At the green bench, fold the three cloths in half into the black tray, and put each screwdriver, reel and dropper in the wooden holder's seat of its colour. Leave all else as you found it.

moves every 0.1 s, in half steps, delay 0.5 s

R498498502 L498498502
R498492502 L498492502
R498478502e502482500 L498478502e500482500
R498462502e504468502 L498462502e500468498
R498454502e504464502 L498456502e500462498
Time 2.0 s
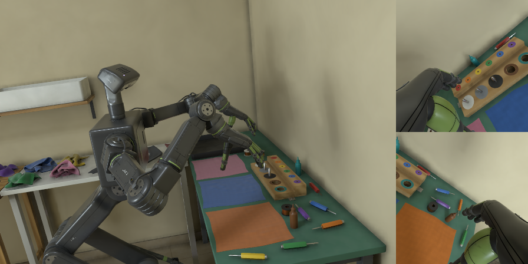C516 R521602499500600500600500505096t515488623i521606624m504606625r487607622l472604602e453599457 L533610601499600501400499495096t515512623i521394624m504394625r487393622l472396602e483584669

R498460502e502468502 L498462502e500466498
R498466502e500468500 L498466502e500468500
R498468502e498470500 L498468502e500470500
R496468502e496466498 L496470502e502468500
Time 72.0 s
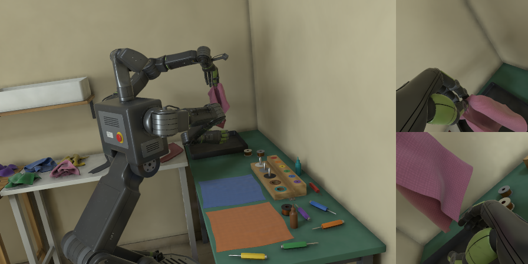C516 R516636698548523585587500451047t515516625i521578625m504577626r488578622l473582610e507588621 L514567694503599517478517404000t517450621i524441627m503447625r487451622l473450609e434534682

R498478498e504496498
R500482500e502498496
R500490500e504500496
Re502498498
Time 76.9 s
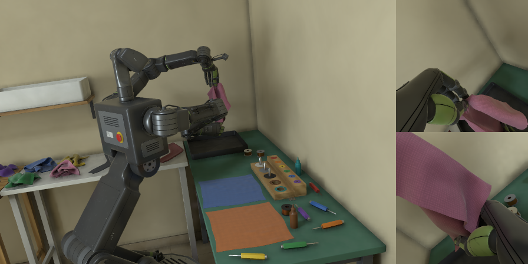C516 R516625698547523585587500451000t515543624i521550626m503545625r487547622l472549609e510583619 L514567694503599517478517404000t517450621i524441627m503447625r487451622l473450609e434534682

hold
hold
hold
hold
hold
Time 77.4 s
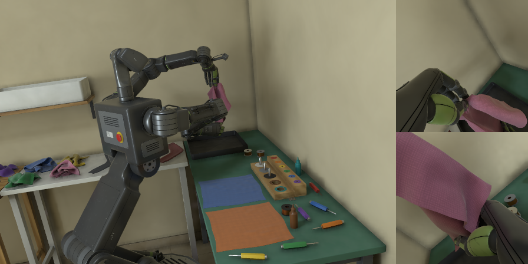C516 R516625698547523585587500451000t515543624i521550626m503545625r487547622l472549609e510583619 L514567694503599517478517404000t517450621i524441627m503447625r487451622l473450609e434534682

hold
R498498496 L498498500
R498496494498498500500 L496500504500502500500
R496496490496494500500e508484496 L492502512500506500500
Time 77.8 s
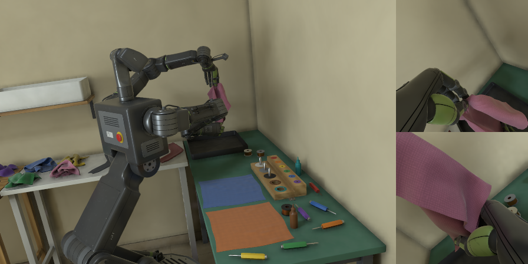C516 R516625698547523585587500451000t515543624i521550626m503545625r487547622l472549609e510583619 L514567694503599517478517404000t517450621i524441627m503447625r487451622l473450609e434534682

R494494486494492500500e510476494 L488504518498508502500
R494494482492492500500e510472492 L486504522498508502500
R494492480492490500500e512466492 L486502526500510500500
R494496480490490502500 L484506528500512500500
R492496478490490502500 L484508526498512500500
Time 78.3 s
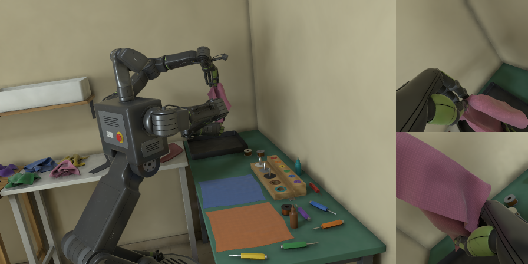C516 R516625698546523585588500452000t515543624i521550626m503545625r487547622l472549609e510582618 L514567695504599517476517404000t517450621i524441627m503447625r487451622l473450609e433534682

R492490480490488500500 L484502526498510500500
R494492480490488500500i497475487 L486508524500510502500
R494492480490488502500 L486508526500512500500
R492492482490488502500 L484508526500512500500
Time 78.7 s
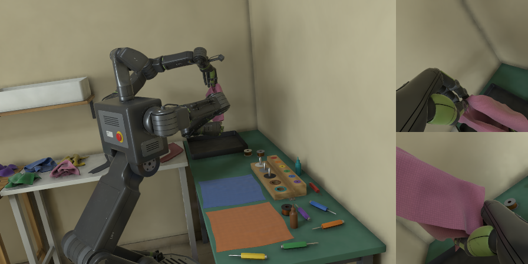C516 R514625694540529587591497459000t515543624i521551626m503545625r487547622l472549609e513576617 L511569701504599515469516406000t517450621i524441626m503447625r487451622l473450609e429534688

R492492482490490500500 L484508524498510500500
R492490482490490500500 L486510524498510500500
R492488482490488500500 L486510524500512502500
R492486484490488502500 L486510524500512502500
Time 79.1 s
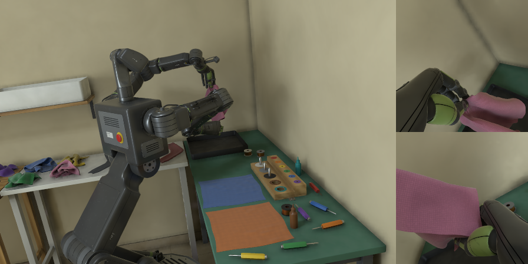C516 R512623690531535588595495468000t515544624i521551626m503546625r487547622l472549609e516571613 L508570707504599514461515409000t517450621i524441626m503447625r487451622l473450609e423536693

R492486482490488502500 L484512524498512500500
R492486484492488500500 L486514522498512500500
R492486484490488500500 L486514522500512500500
R490484486490488502500 L486514522500512500500
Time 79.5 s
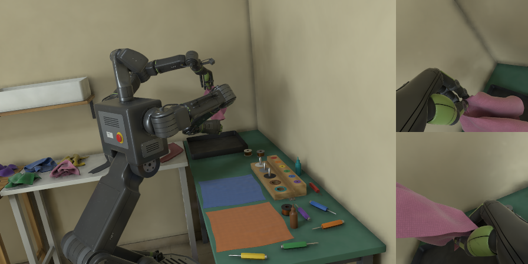C516 R510622686522543588597494478000t515544624i522551626m503546625r487547622l472549609e520565608 L505573713505599513452514413000t517450621i524441626m503447625r487451622l473450609e416539700

R492482486490488502500 L484516520498510500500
R492482486490488500500 L486516520498510500500
R492480488490488500500 L486518518500512502500
R490480490490488502500 L486520518500512502500
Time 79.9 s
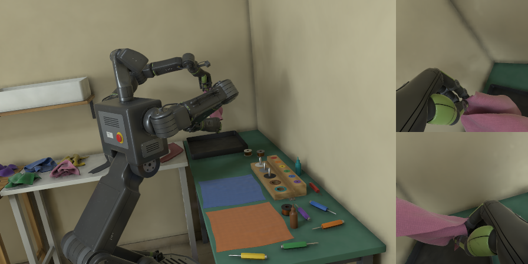C516 R508619683515548586599493487000t515545624i522552626m503546625r487547622l472549609e522561604 L503576718506599511445512417000t517450621i524441626m503447625r487451622l473450609e412542703

R490480490490488502500 L486520518500512500500
R490480490490488500500e510488476 L486520518498512500500
R490478490490488500500e510488474 L486520516498512500500
R490478492490488502500 L488520514500512500500
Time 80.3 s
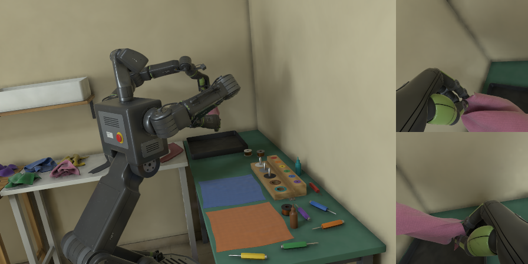C516 R506616680506555583600494497000t515545624i522552626m503545625r487547622l472549609e524555599 L500580723506599510439512422000t517450621i524441626m503447625r487451622l473450609e406545707

R490476494490488502500 L488522512500512502500
R490476494490488500500 L486522512498512502500
R490476496490488500500t505537477 L486522512498512500500
R488474498490488502500 L486524512500512500500
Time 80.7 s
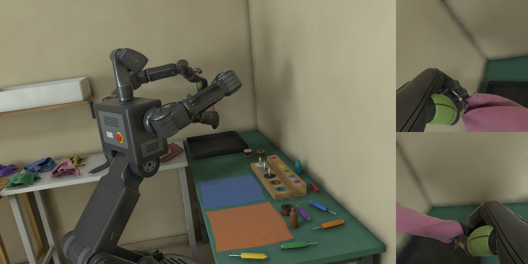C516 R503612678497562579600495508000t515545623i522552626m503545625r487547622l472549609e526550593 L496586728507599508431510429000t517450621i524442626m503447625r487451622l473450609e400550711

R488474498490488502500 L488526510500512500500
R490474498490488500500 L488526508498512500500
R492476500490488500500 L488522504498512502500
R490478500492490500500 L490518504500510502500
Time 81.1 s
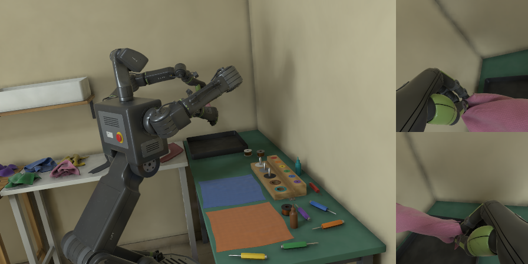C516 R501608677491567574599496516000t515545623i522552626m503545625r487547622l472549609e526546589 L494591731506600506425509435000t517450621i524442626m503447625r487451622l473450609e397553712

R492484498496492500500 L494512502500506500500
R496490498498496502500 L496506502500504500500
R500494498498498500500 L498500500
hold
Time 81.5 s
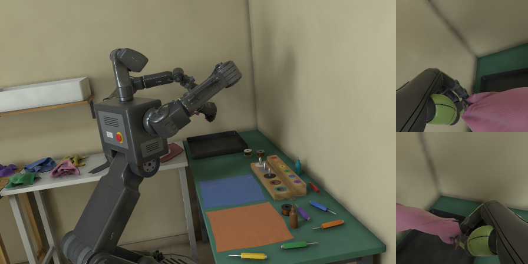C516 R498603677483572567597498526000t516546623i522553626m503545625r487547622l472549609e525540585 L491597733507600505419508442000t517450621i524442626m503447625r487451622l473450609e393557714

hold
hold
hold
hold
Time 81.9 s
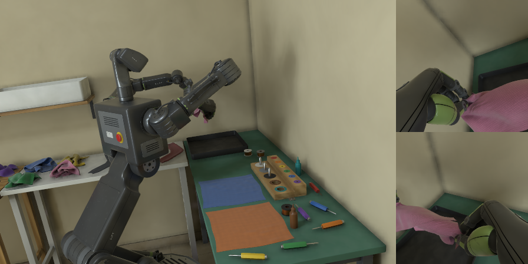C516 R496600677480574564595500530000t516546623i522553626m503545625r487547622l472549609e524538583 L490600734506600504416508446000t517450621i524442626m503447625r487451622l473450609e391559715

R500498496 L500496496
hold
R500498496
hold
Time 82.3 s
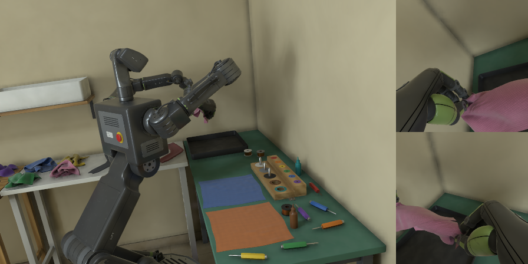C516 R497600677480574564595500531000t516546623i522553626m503545625r487547622l472549609e524537583 L490600734506600504416508446000t517450621i524442626m503447625r487451622l473450609e391559715

hold
L500498498
hold
hold
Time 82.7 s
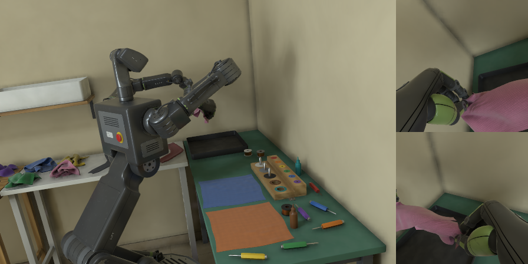C516 R497600677480574564595500531000t516546623i522553626m503545625r487547622l472549609e524537583 L490600734506600504417508446000t517450621i524442626m503447625r487451622l473450609e391559715

hold
hold
hold
hold
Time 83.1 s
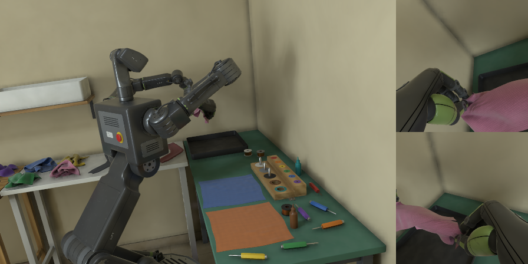C516 R497600677480574564595500531000t516546623i522553626m503545625r487547622l472549609e524537583 L490600734506600504417508446000t517450621i524442626m503447625r487451622l473450609e391559715

R500494498 L500500496498500498500
R502488500496498500500 L500502496496500498500
R504480502492496498500 L500504494492498496500
R506472504490496496500 L500508492490498494500
R508466506488496494500 L500512490488498492500
R508462508486494494500e480468496 L502514488484498490500
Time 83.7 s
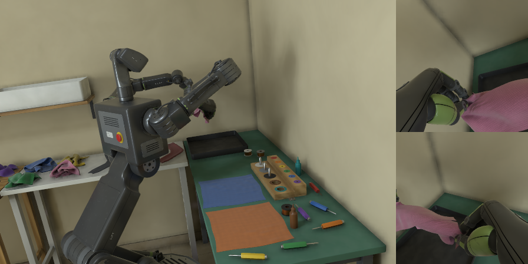C516 R497600677480574564595500531000t516546623i522553626m503545625r487547622l472549609e524537583 L490600734507600504417508446000t517450621i524442626m503447625r487451622l473450609e391560715

R510460510486494494500 L502516488484496490500
R510460508486494494500 L500516490484496490500
R510460508486494494500 L502516488484496490500
R508460508486494494500 L502516488484496492500
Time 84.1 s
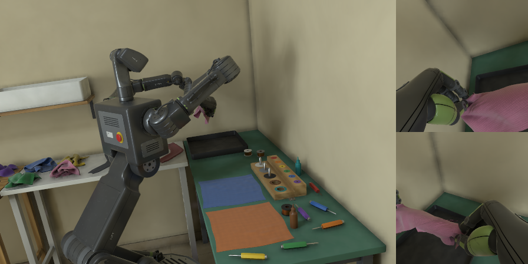C516 R498597678480578559595500533000t516546623i522553626m503545625r487547622l472549609e523534582 L491601733509600499417507444000t517450621i524442626m503447626r487451622l473450609e390561715

R508460510484494494500 L502514486484498492500
R510462510484494494500 L502514484484496490500
R510464512486494492500 L506514478486496490500
R508464514484494492500 L506516472486496492500
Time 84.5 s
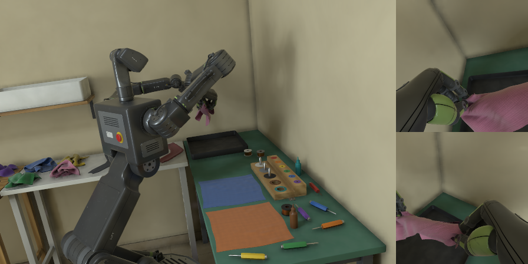C516 R500589680481585550593499537000t516546623i522553627m503545625r487547622l472549609e519528581 L491605731517598487419506441000t516450621i524442626m503447626r487451622l473450609e388565716

R508464514484494492500 L508516468484496492500
R508464516484494490500 L508516468484494492500
R508466516484494490500 L508514466486494492500e496508500
R508468516484494490500 L508514468486496490500e496506500
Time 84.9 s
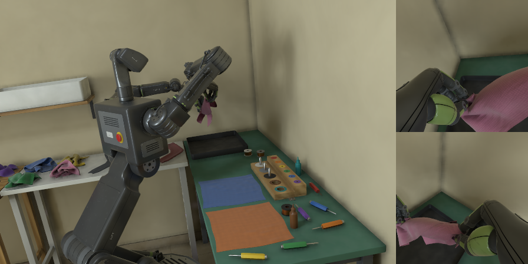C516 R502581682482591538591500542000t516546623i522553627m503545625r487547622l472549609e515525583 L492609728524594476421504438000t516450621i524442626m503447626r487451622l473450609e386568716

R508470514486494492500 L508512470488496492500e496510500
R506472510488496494500 L506512474490496494500
R504480506492496496500 L504508480492498496500
R502486502496498496500 L502504486494498498500
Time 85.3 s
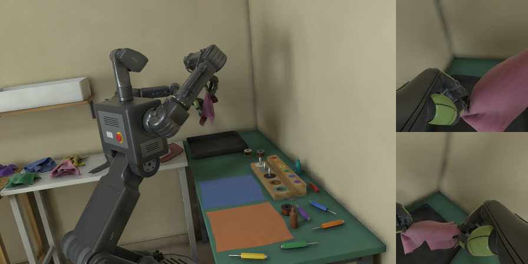C516 R504574686487596526589500546000t516547623i522553627m503545625r487547622l472549609e511523588 L494613721531589466424502435000t516450621i524442626m503447626r487451622l473450609e385572717

R502492498
hold
hold
hold
